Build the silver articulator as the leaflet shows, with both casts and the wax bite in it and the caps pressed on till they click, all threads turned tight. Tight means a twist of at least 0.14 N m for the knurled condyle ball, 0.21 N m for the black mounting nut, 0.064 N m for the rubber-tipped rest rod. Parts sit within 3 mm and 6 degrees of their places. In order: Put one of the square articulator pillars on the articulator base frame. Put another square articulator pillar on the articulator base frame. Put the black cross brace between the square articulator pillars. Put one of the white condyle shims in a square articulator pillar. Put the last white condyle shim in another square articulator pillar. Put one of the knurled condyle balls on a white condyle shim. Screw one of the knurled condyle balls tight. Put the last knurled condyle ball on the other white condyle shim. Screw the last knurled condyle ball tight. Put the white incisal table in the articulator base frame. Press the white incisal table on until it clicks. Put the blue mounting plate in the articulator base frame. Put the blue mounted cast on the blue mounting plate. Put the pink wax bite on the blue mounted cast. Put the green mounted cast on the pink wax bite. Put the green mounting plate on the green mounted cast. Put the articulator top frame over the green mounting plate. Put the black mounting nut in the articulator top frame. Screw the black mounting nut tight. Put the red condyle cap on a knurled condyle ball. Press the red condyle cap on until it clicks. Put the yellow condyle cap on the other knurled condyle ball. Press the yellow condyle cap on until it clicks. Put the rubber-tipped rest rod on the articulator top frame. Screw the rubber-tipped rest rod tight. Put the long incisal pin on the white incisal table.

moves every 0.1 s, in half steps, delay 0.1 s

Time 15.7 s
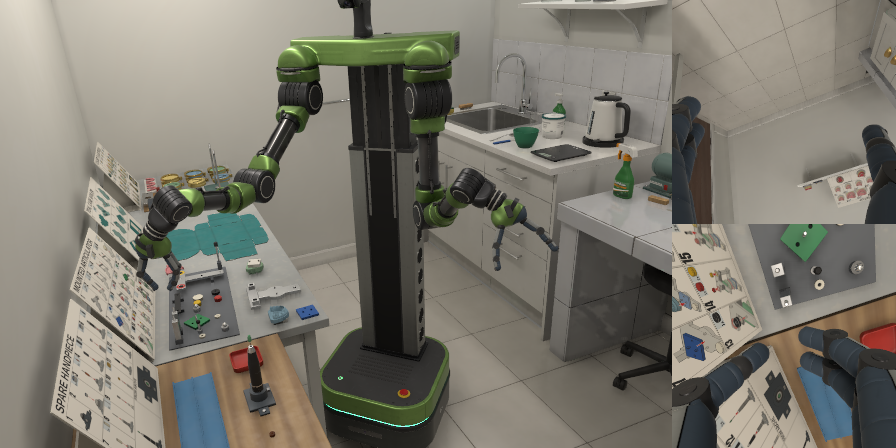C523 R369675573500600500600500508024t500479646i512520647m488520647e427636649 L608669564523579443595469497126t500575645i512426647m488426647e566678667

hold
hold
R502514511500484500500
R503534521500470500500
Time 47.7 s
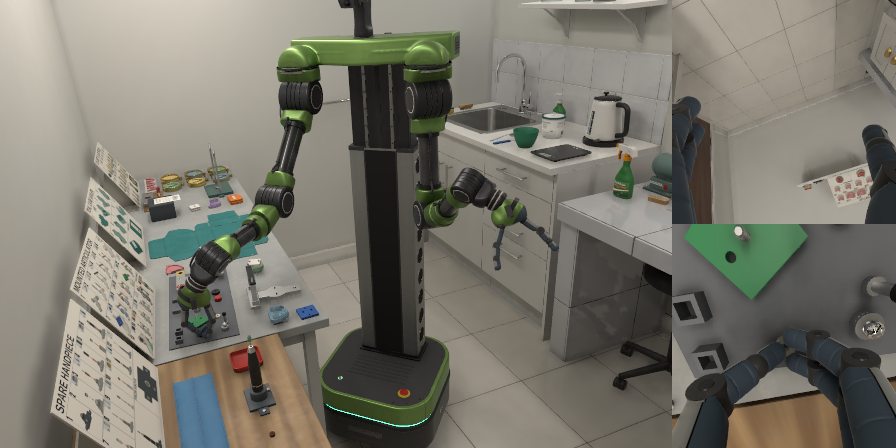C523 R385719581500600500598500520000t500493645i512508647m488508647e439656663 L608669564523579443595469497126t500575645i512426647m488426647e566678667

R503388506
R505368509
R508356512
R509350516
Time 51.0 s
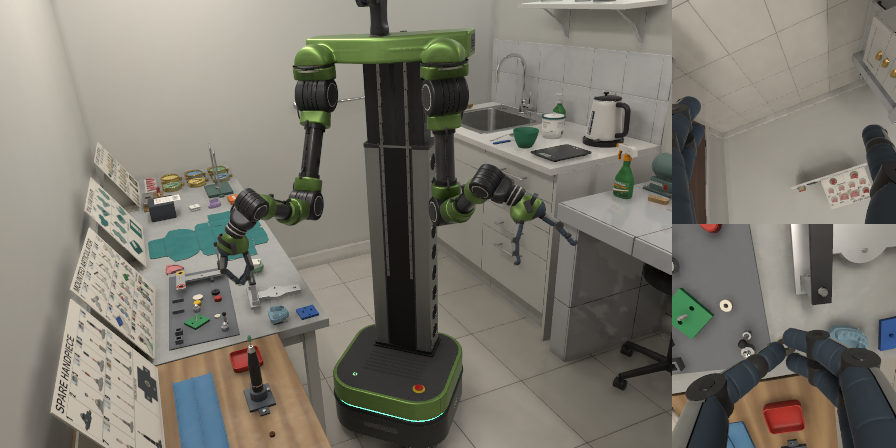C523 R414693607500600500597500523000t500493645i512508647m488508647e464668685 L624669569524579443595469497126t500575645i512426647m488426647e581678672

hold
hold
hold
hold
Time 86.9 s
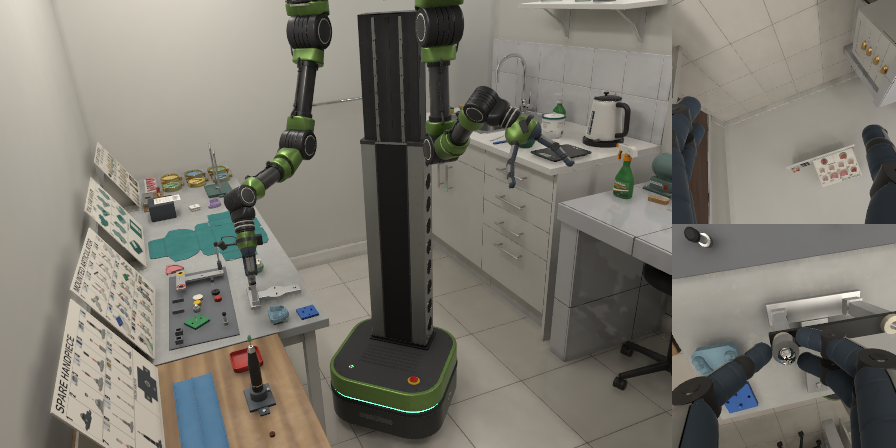C523 R420697618496600508460491591021t500481646i512519646m488519646e458620702 L621619581524579443595469497126t500575645i512426647m488426647e578628684

R501496501503354500500m500501500
R503496503501356499500i500501500
R504496504501356499500
R503498506501356499500
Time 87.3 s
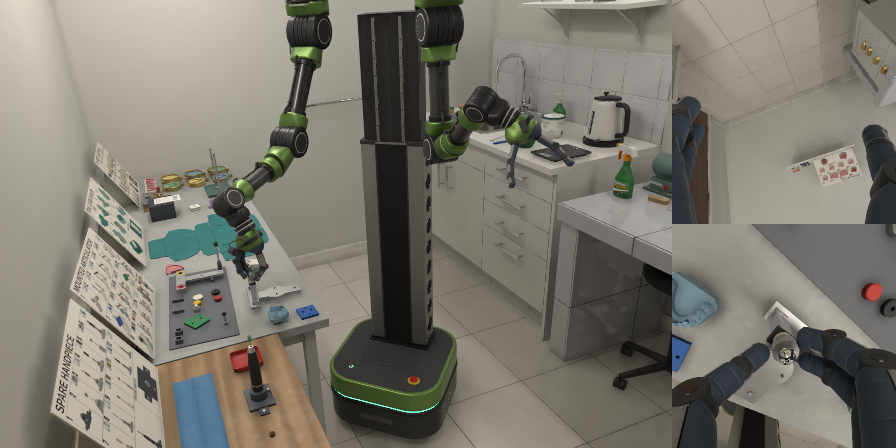C523 R420697618489599503405489531023t500479646i512519646m488519646e452614692 L621619581524579443595469497126t500575645i512426647m488426647e578628684

R503498506501356499500
R500496506501356499500
R500496506501356499500
R500496506501356499500
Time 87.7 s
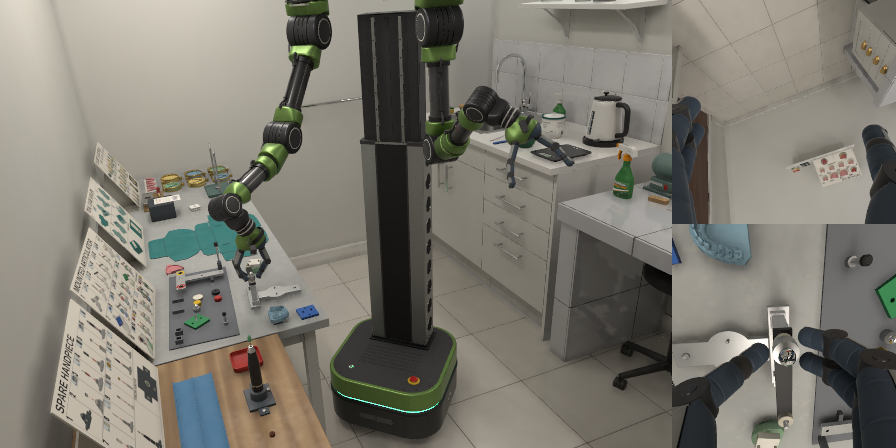C523 R420697619491599494414489449024t500479646i512520646m488520646e449607683 L621619581524579443595469497126t500575645i512426647m488426647e578628684

R498498507501356501500
R498498504501356501500
R498498504501356501500
R498498504501356501500
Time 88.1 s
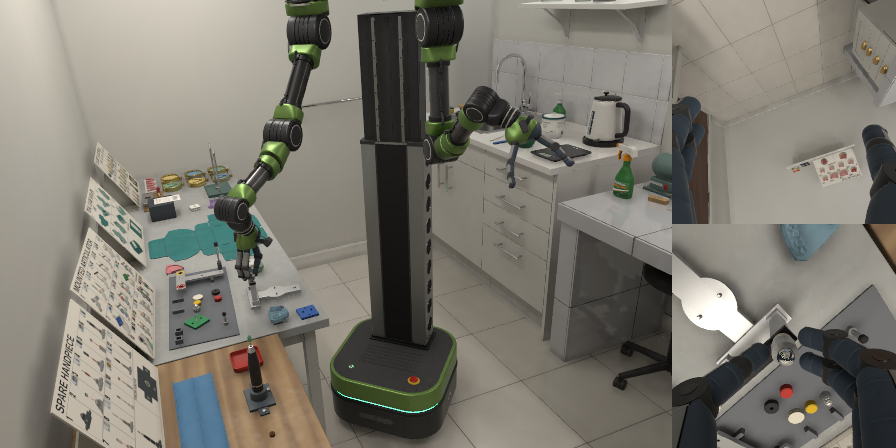C523 R420697619498599489481488402024t500479646i512520646m488520646e452607681 L621619581524579443595469497126t500575645i512426647m488426647e578628684

R497498503501356501500
R497498503501354501500
R499498501500354503500
R499498501500356503500
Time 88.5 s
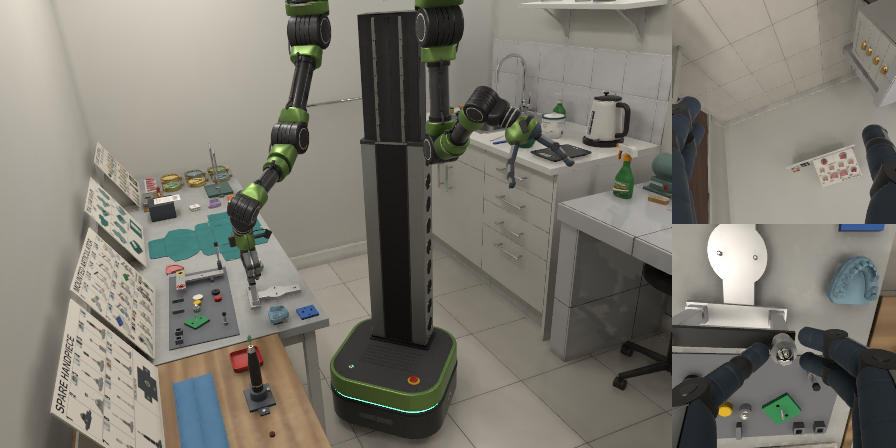C523 R419697619508599491561488421024t500479646i512520646m488520646e458612687 L621619581524579443595469497126t500575645i512426647m488426647e578628684

R499498501500356503500
R497498500499356501500
R499498499499356501500
R499498499499356501500
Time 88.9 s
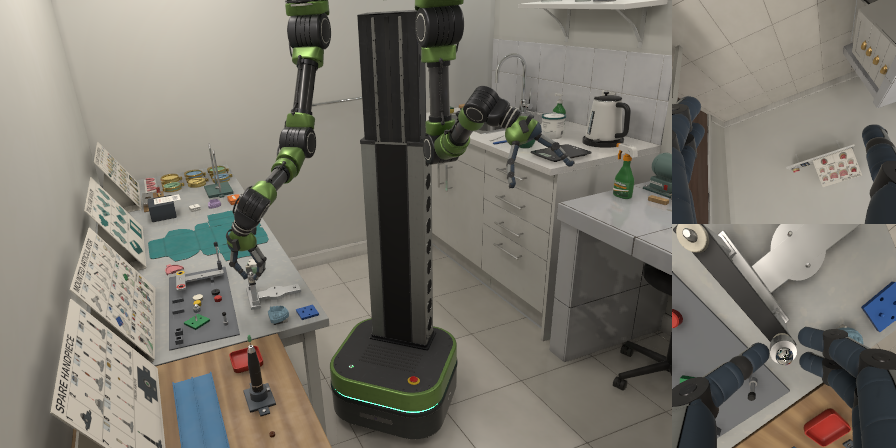C523 R420696618512599500599488494024t500479646i512520646m488520646e462618697 L621619581524579443595469497126t500575645i512426647m488426647e578628684

R501500499496360501500
R500502500496364501500
R499502499496394501500
R499498499496436501500
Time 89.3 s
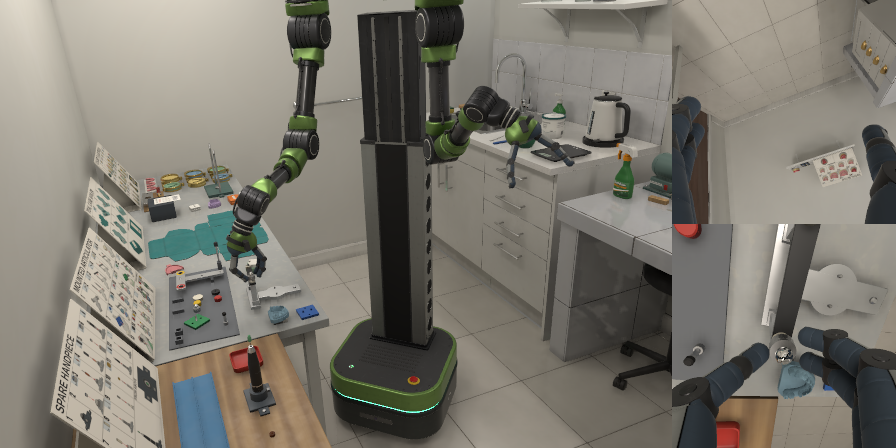C523 R420697618508599508573488568024t500479646i512520646m488520646e463621703 L621619581524579443595469497126t500575645i512426647m488426647e578628684

hold
hold
hold
hold
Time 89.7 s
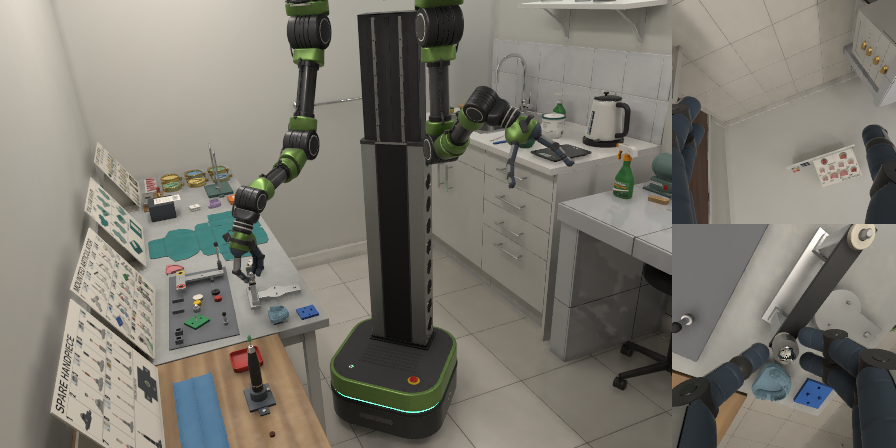C523 R419697618506599508559490580024t500479646i512520646m488520646e463622704 L621619581524579443595469497126t500575645i512426647m488426647e578628684

R500500503500504500500t500506499i500496500m500496500
R500502503500512500500
R498502504500548500500t500506500
R498500504501588499500t500504500i500496500m500496500
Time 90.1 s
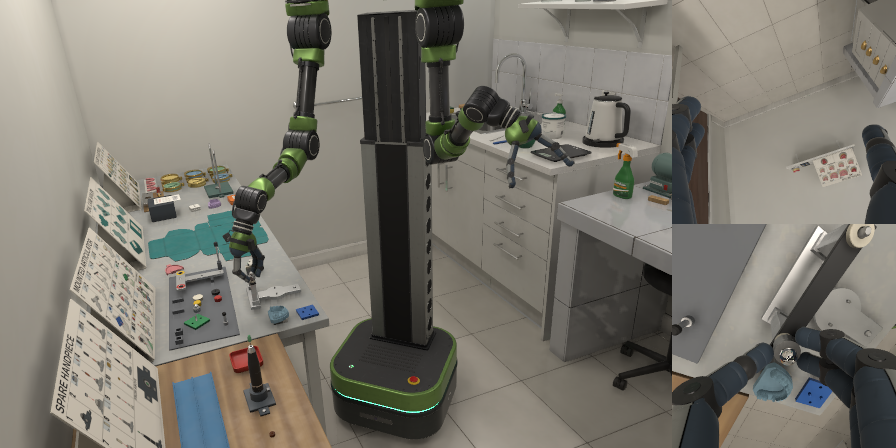C523 R419697618507599508566489575016t500484645i512517646m488517646e463622704 L621619581524579443595469497126t500575645i512426647m488426647e578628684

R498498504500620500500t500499500i500501500m500496500
R498498504501636501500t500502499i500499500m500498500
R498498504500644503500t500508497i500496498m500496498
R498498504501648501500t500513495i500491497m500493497
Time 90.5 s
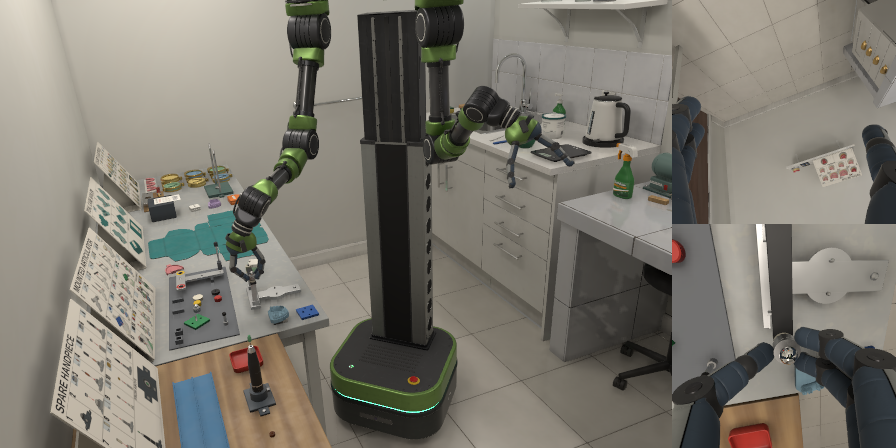C523 R420697619512599501599488511014t500484645i512517646m488515647e462619698 L621619581524579443595469497126t500575645i512426647m488426647e578628684

R498498504501648501500t500513495i500490497m500492497
R501498504501648501500i500490497m500491497
R501498504501646501500
R503496506503646500500
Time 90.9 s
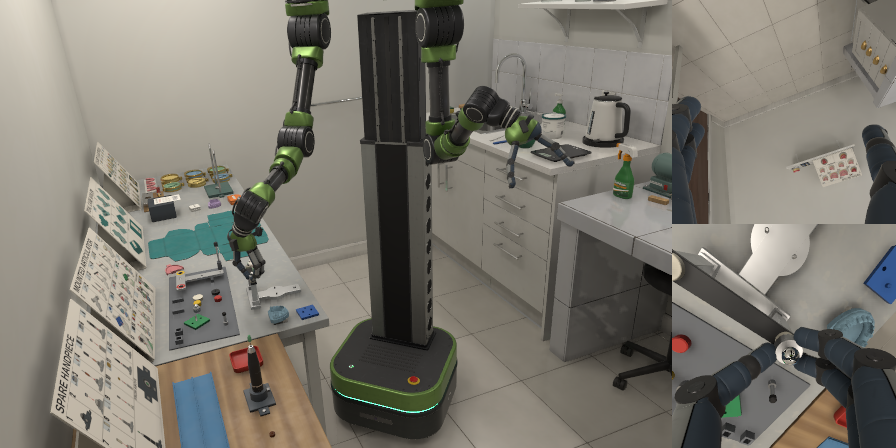C523 R420697619508599492572489432012t500487645i512516646m488514646e458613688 L621619581524579443595469497126t500575645i512426647m488426647e578628684

R503496506501646499500i500489496
R504496504501646499500
R503496503501648499500
R504496502501648499500
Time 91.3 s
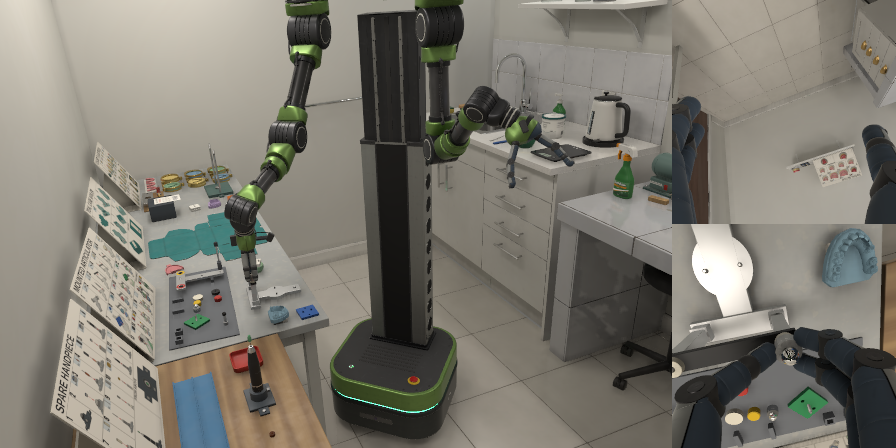C523 R420697619499599489496489401011t500487645i512516646m488514646e453607681 L621619581524579443595469497126t500575645i512426647m488426647e578628684

R504496502500648497500
R504498502500646497500
R503498500500646497500
R503498500499646499500
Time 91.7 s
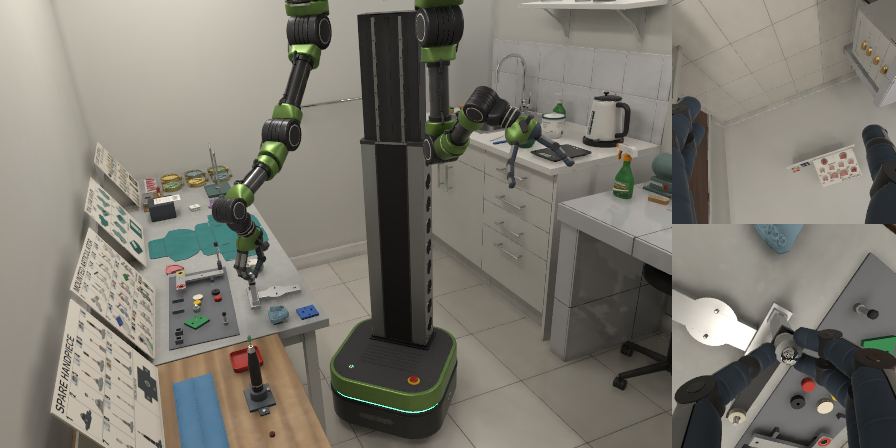C523 R420697619491599494422489438011t500487645i512516646m488514646e449606682 L621619581524579443595469497126t500575645i512426647m488426647e578628684

R503498500499648499500
R501496499497648497500
R501496499497648497500
R501498499497648500500
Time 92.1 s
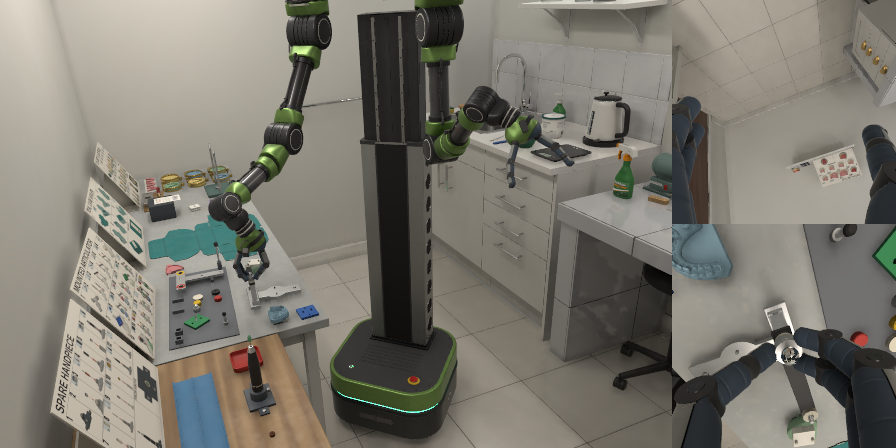C523 R420697619489599503402489519011t500487645i512516646m488514646e451613691 L621619581524579443595469497126t500575645i512426647m488426647e578628684

R500498497497648500500
R500498497497648500500
R499498499496646501500
R497498500497646503500
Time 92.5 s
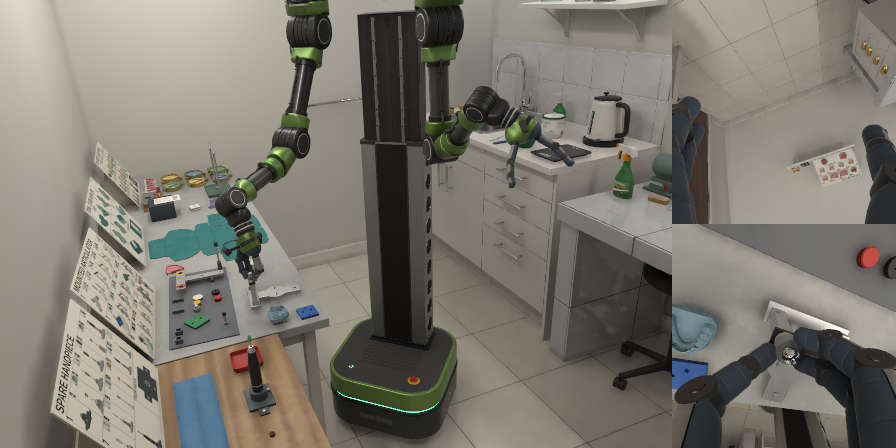C523 R420697618495599511451488586011t500487645i512516646m488514646e456619700 L621619581524579443595469497126t500575645i512426647m488426647e578628684

R497496500497638503500
R497496497497624503500
R497496497496586504500
R497496497496548504500
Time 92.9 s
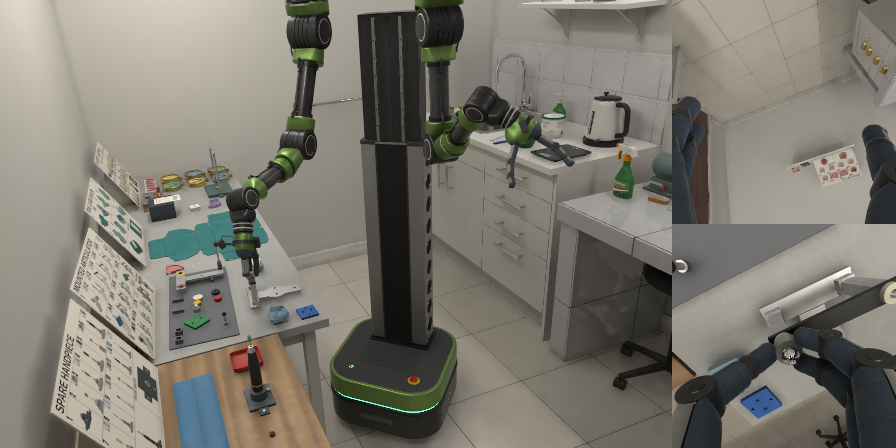C523 R420697618503599511520488597011t500487645i512516646m488514646e461621704 L621619581524579443595469497126t500575645i512426647m488426647e578628684

R500498500497518503500
hold
hold
hold
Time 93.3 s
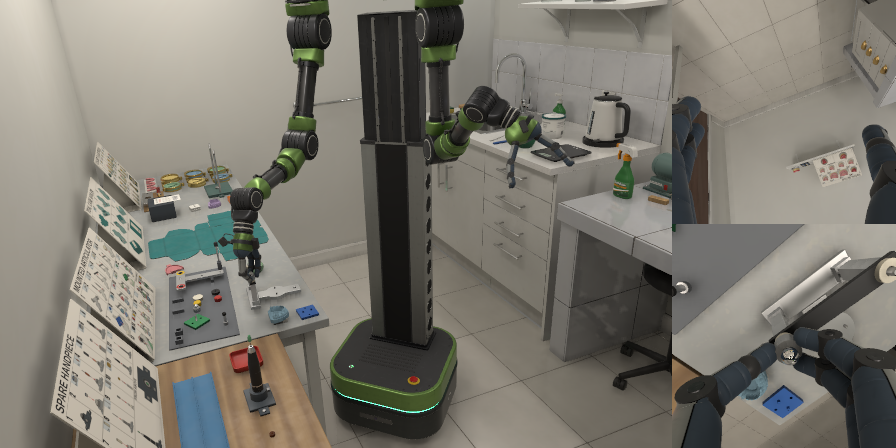C523 R420697618503599510528490595011t500487645i512516646m488514646e462622705 L621619581524579443595469497126t500575645i512426647m488426647e578628684

R499498501500498500500t500506498i500494498m500496499
R500498503500490500500t500501500i500499500m500499500
R500496503500454500500t500499500i500501500m500501500
R503496503500414500500t500498500i500503500m500503500
R503496503500382500500t500497500i500503500m500504500
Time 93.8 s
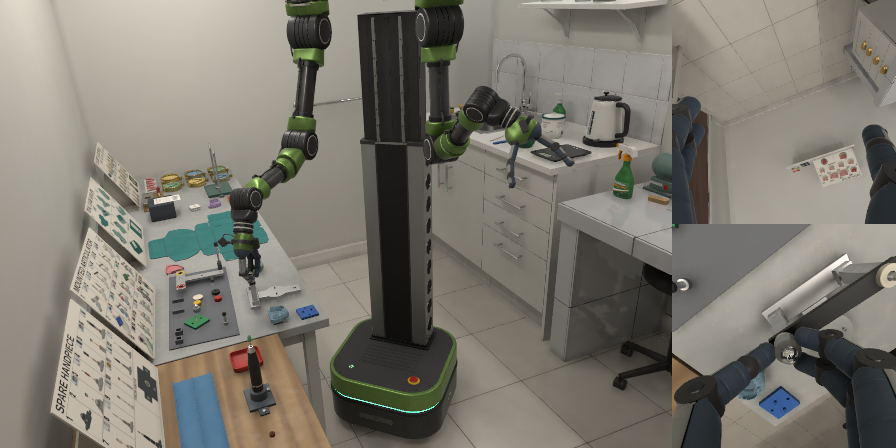C523 R420697618501599511514489598015t500485645i512518647m488515646e461621704 L621619581524579443595469497126t500575645i512426647m488426647e578628684

R504496502499366499500
R504498502499358499500
R504498502499354499500t500498500i500499500
R503498503499354499500i500499500
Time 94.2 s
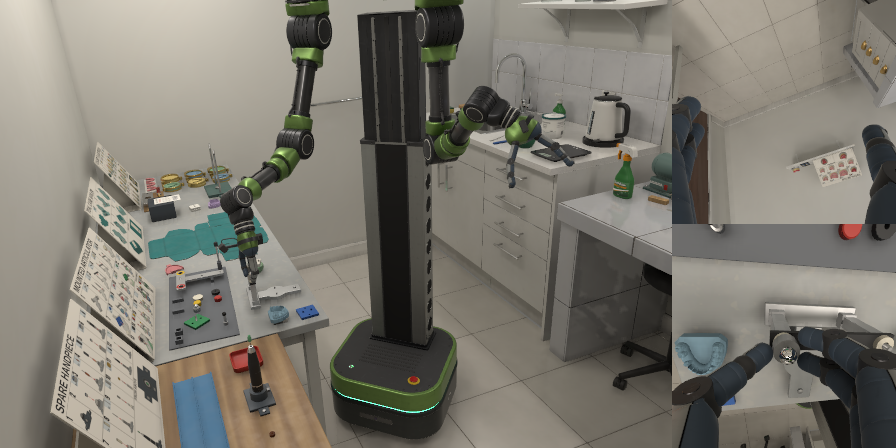C523 R420697618493599509441488580020t500482645i512520647m488518646e456618699 L621619581524579443595469497126t500575645i512426647m488426647e578628684

R503496503500354497500t500498500m500501500
R503496503500356497500
R503496506501356499500t500499500
R501498507501356499500t500499500i500501500
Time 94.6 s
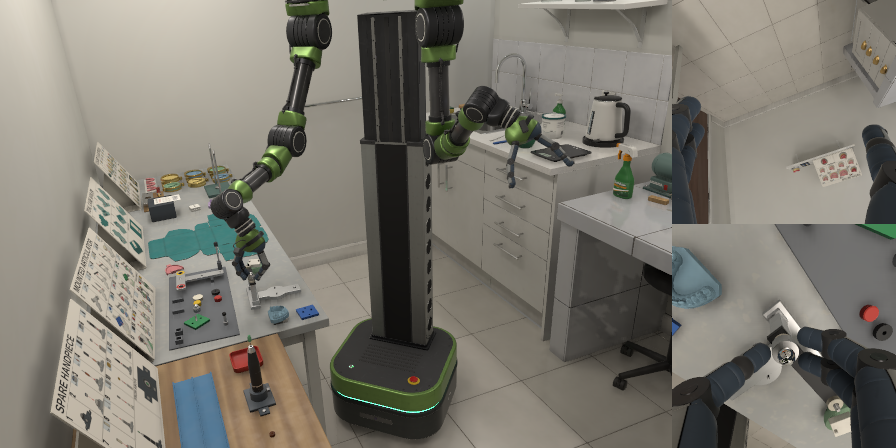C523 R420697618489599500401489509022t500480645i512519647m488519646e451612690 L621619581524579443595469497126t500575645i512426647m488426647e578628684

R501498507501356499500
R500496506501356499500
R500496506503356500500
R498498504503356500500
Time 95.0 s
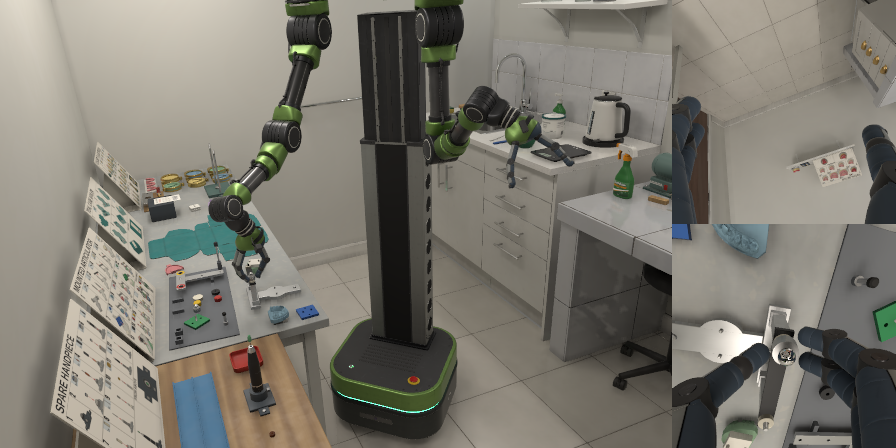C523 R420697619492599492428489432023t500479645i512520647m488519647e449606682 L621619581524579443595469497126t500575645i512426647m488426647e578628684

R498498504503356500500
R498498504501354501500
R498496504501354501500
R498498504501356501500
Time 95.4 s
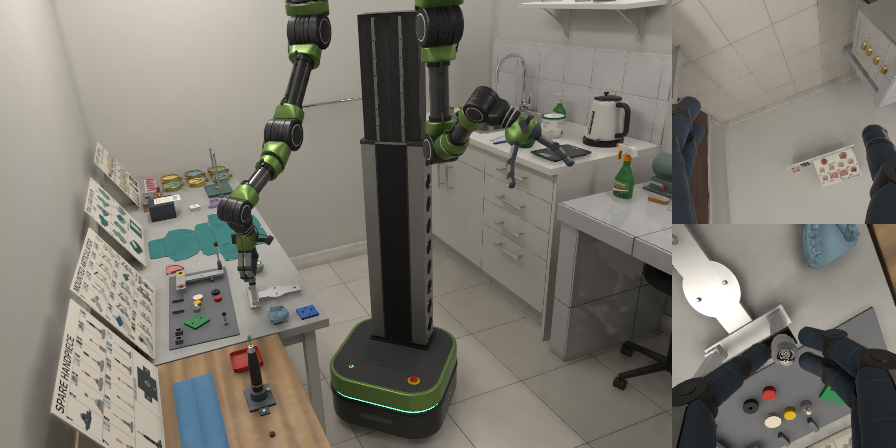C523 R420697619501599489504489401023t500479645i512520647m488519647e454608682 L621619581524579443595469497126t500575645i512426647m488426647e578628684

R497498503501356501500
R497498503500356503500
R497498500499354501500
R497498500499354501500
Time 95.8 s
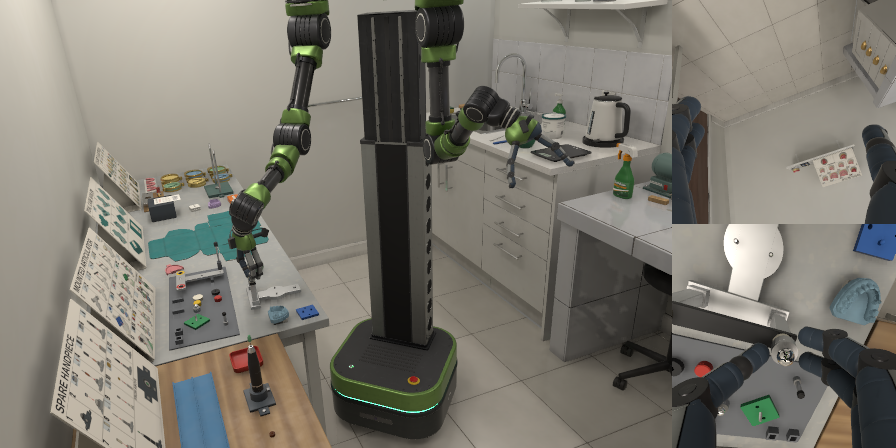C523 R419697619509599493577489437023t500479645i512520647m488519647e459614689 L621619581524579443595469497126t500575645i512426647m488426647e578628684

R499498499499356501500
R500500500499356501500
R500500500497356503500
R500500500496360501500
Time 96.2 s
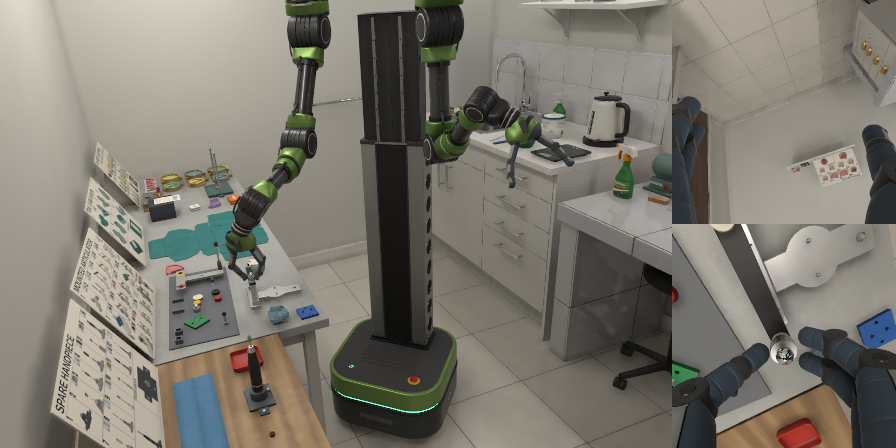C523 R420697618512599503598488516023t500479645i512520647m488519647e462619699 L621619581524579443595469497126t500575645i512426647m488426647e578628684

R500500500496366501500
R499500499496398501500
R497500497496440501500
hold
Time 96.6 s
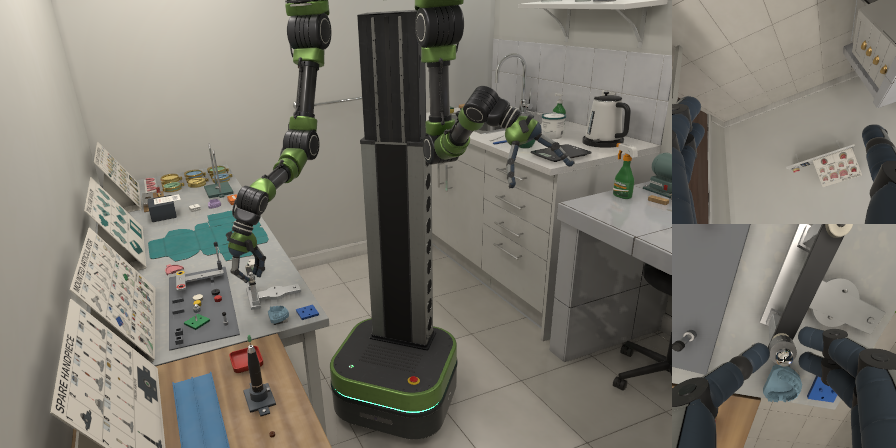C523 R420697618507599509564489576023t500479645i512520647m488519647e463621704 L621619581524579443595469497126t500575645i512426647m488426647e578628684

hold
hold
hold
R503496503500502500500t500505500i500495500m500495500
R503496503500512500500
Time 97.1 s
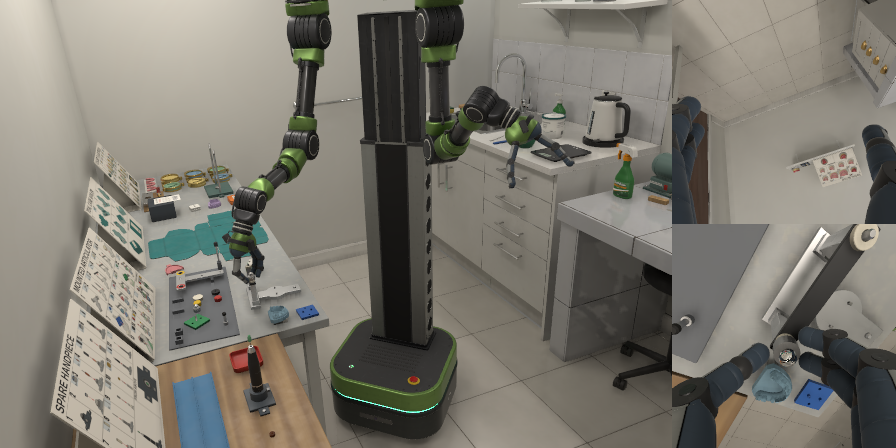C523 R419697618506599508559490580023t500479645i512520647m488519647e462622704 L621619581524579443595469497126t500575645i512426647m488426647e578628684

R501498504500548500500t500505500i500495500
R500498506500588500500t500505500i500495500m500495500
R498498504500620500500t500501500i500499500m500499500
R498500504500636500500t500505498i500497499m500496499
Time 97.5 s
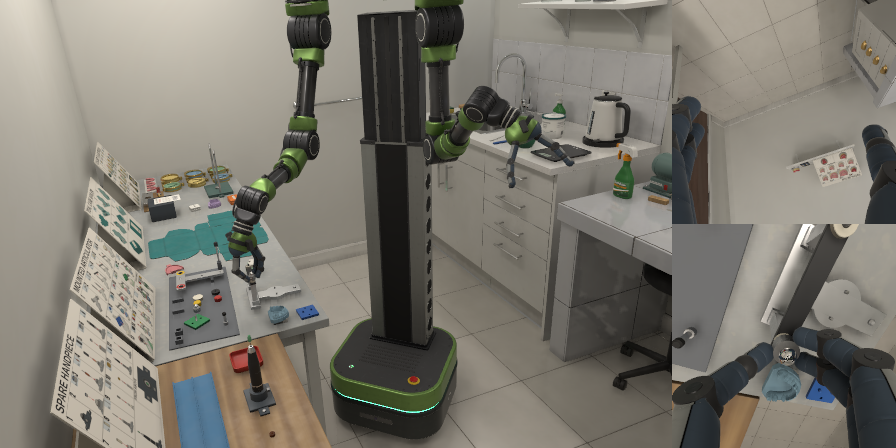C523 R420697618509599506581489558014t500484646i512515647m488515647e463621702 L621619581524579443595469497126t500575645i512426647m488426647e578628684

R498500504501644501500t500510496i500493497m500493497
R498498504501648501500t500513494i500490496m500490496
R498498504501648501500
R501498504501648501500t500512495i500489496
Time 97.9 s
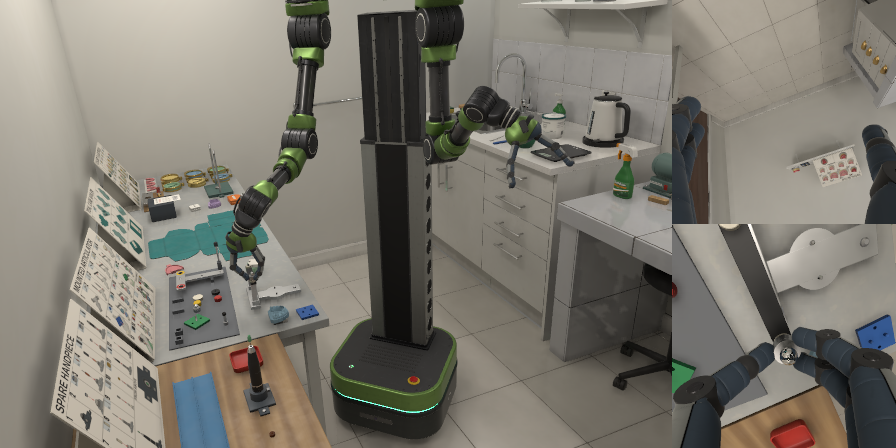C523 R420697619511599497597488479012t500485645i512515647m488513646e461617693 L621619581524579443595469497126t500575645i512426647m488426647e578628684

R501496504501646501500
R503496506503646500500
R503496506503646500500
R504496504501646499500
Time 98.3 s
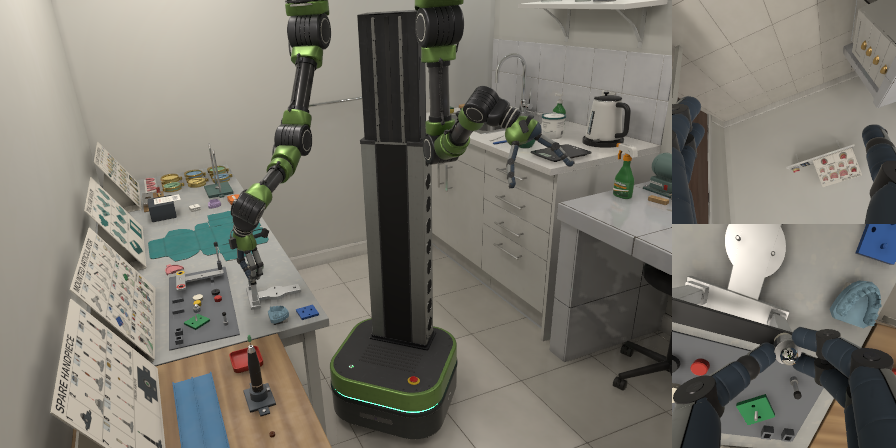C523 R420697619505599490547489413011t500486645i512515647m488513646e456610684 L621619581524579443595469497126t500575645i512426647m488426647e578628684

R503496503501646499500
R503496503501648499500
R503496503501648499500
R503498503500648497500
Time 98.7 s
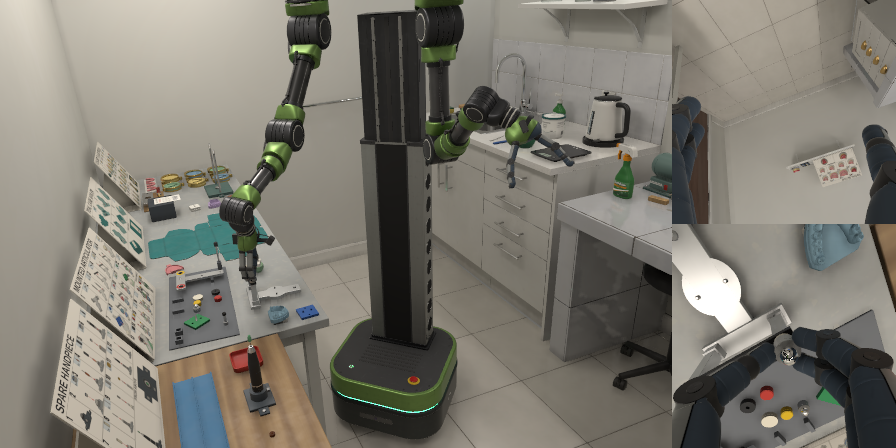C523 R420697619495599490464489407011t500486645i512515647m488513646e450606680 L621619581524579443595469497126t500575645i512426647m488426647e578628684

R504496502500646497500
R503498500499646499500
R503498500499646499500
R501498499499646499500
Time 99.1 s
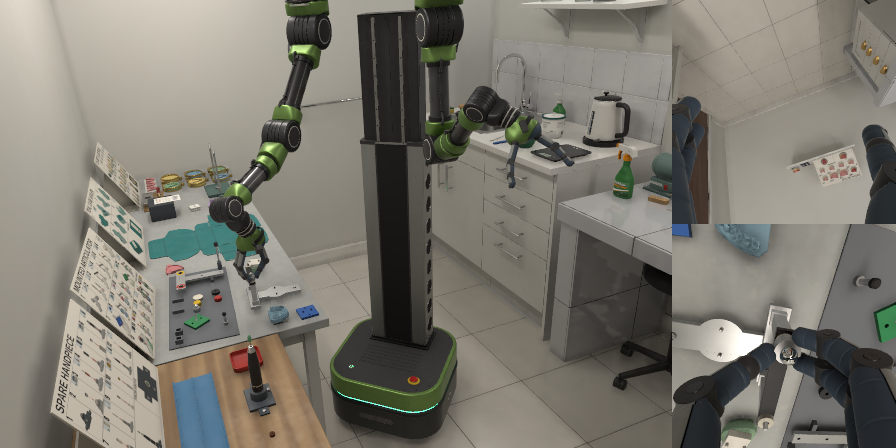C523 R420697619489599497407489466011t500486645i512515647m488513646e450610686 L621619581524579443595469497126t500575645i512426647m488426647e578628684

R501498499499646499500
R500498500499648499500
R500498500497648500500
R500498500497648500500
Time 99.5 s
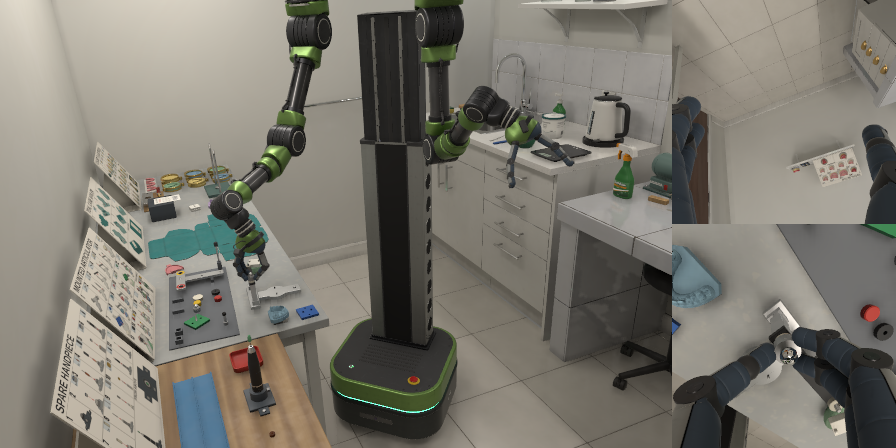C523 R420698618490599507414488549011t500486645i512515647m488513646e454616696 L621619581524579443595469497126t500575645i512426647m488426647e578628684

R499496499497646500500
R497496500499646501500
R497498500497638503500
R496498498497624503500
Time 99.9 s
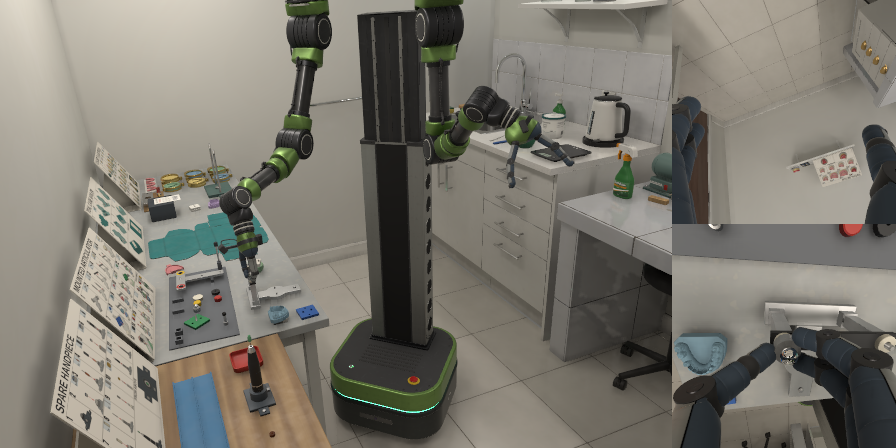C523 R420697618499599512481488597011t500486645i512515647m488513646e459621703 L621619581524579443595469497126t500575645i512426647m488426647e578628684

R499498499496586504500
R499496499497546503500
hold
hold
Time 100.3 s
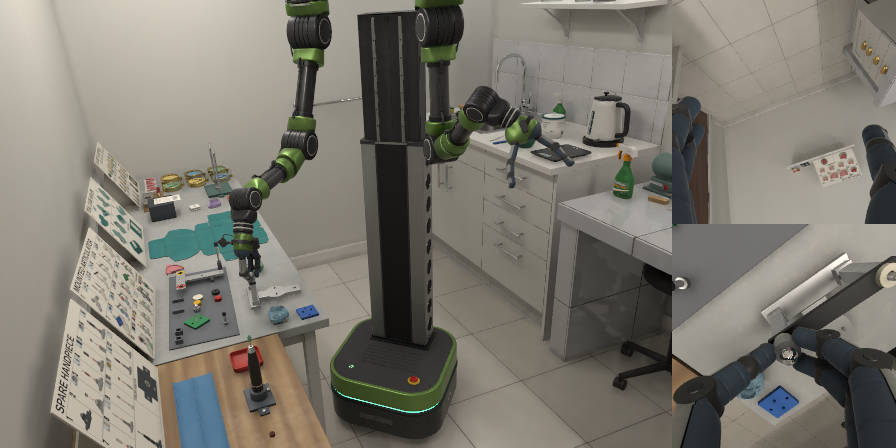C523 R420697618503599510527489596011t500486645i512515647m488513646e461622705 L621619581524579443595469497126t500575645i512426647m488426647e578628684

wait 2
Rt500511496i500488495
hold
R500496503
hold
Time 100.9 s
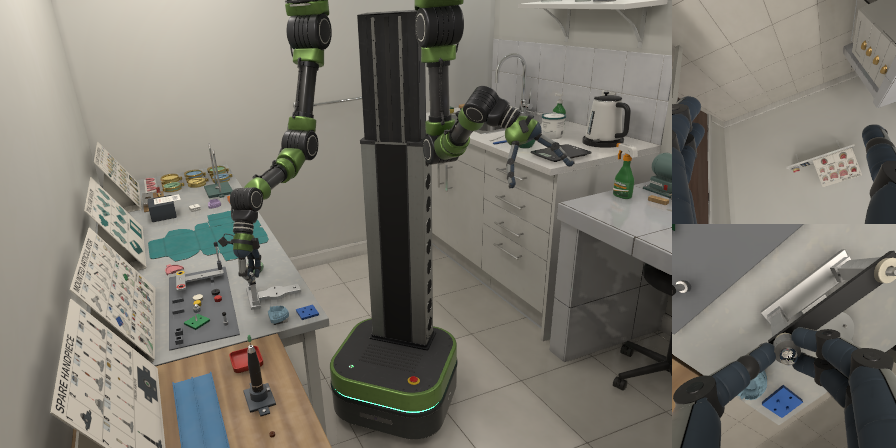C523 R420697618503599510528489595011t500485645i512515646m488513646e462622705 L621619581524579443595469497126t500575645i512426647m488426647e578628684

hold
R500496503500498500500t500509497i500491497m500493498
R500496503500490500500t500503499i500496499m500497499
R503496503500454500500t500499500i500501500m500501500
R503496503500414500500t500498500i500502500m500502500
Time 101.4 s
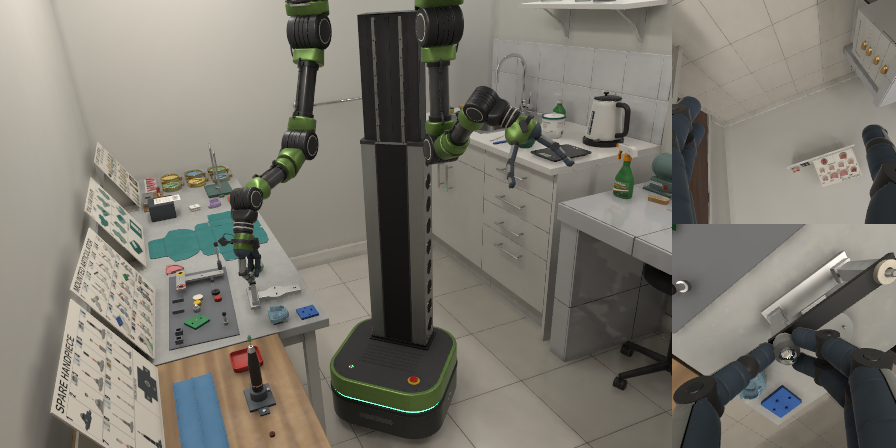C523 R420697618503599510524489596013t500484645i512515647m488513646e461622705 L621619581524579443595469497126t500575645i512426647m488426647e578628684

R504496502500382500500t500497500i500503500m500503500
R504496502499366499500i500503500m500504500
R504498502499358499500t500498500
R503498500499356499500m500503500
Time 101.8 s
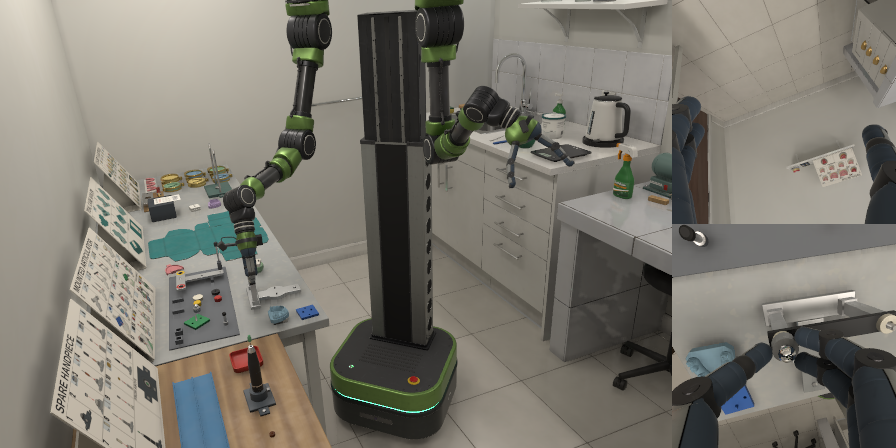C523 R420697619495599511459488591019t500481645i512518647m488517646e457619701 L621619581524579443595469497126t500575645i512426647m488426647e578628684

R503498503499354499500t500499500m500502500
R503498503500354497500t500499500
R503498506500354497500m500501500
R503496506500356497500t500499500
